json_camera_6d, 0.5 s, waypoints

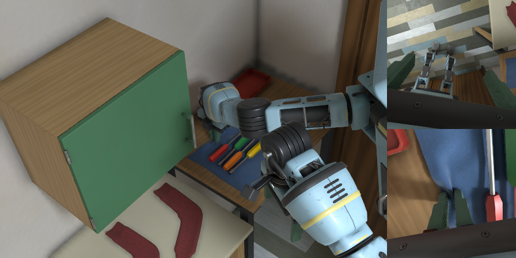R 79 32 1773, 9 71 70, 73 44 -53, 12. L 186 178 1028, 9 72 69, -34 -63 70, 110. Base. Camera 1266, -8 -72 -69
{"right": {"position": [0.079, 0.032, 1.773], "rotation": [0.683, -0.552, 0.478, 0.726, 0.436, -0.533], "gripper": 0.012}, "left": {"position": [0.186, 0.178, 1.028], "rotation": [-0.937, 0.296, -0.185, -0.337, -0.632, 0.698], "gripper": 0.110}, "base": [0.000, 0.000, 0.000]}

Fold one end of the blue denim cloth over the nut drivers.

{"right": {"position": [0.083, 0.037, 1.770], "rotation": [0.684, -0.554, 0.475, 0.724, 0.434, -0.536], "gripper": 0.004}, "left": {"position": [0.185, 0.177, 1.029], "rotation": [-0.937, 0.295, -0.185, -0.337, -0.632, 0.698], "gripper": 0.110}, "base": [0.000, 0.000, 0.000]}
